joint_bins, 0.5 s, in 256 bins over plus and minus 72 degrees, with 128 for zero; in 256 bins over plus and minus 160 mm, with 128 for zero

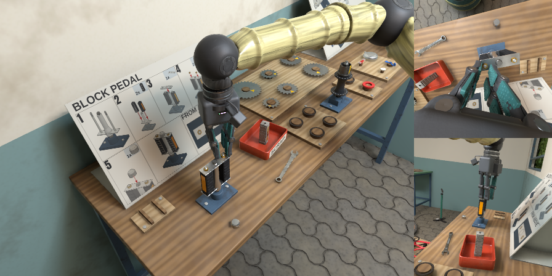R joints 118 47 76 101 110 93 -75, 727 -220 152, 0 0 -100, 80 60 0, 16. Torso joints 484. Camera 525 294 667, 31 -68 -66, -93 -37 -6

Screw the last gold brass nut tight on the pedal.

125 127 131 127 127 129 85 38 128
